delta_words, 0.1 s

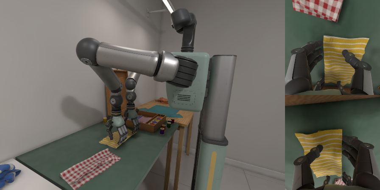R -64 398 916, 3 100 -2, 89 -3 -45, 52, tips 0 -36 145, 23 34 146, 0 34 147, -23 34 147. L -133 398 769, 3 100 -1, -89 3 45, 52, tips 0 36 145, 23 -34 146, 0 -34 146, -23 -34 146. Base. Camera 437, 1 16 99, 100 -5 0

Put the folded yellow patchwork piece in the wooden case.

R right 5 down 3 near 4 close 8t500504499i500498500m500498500r500498500 L right 6 down 3 near 4 close 8t500496499i500502500m500502500r500502500
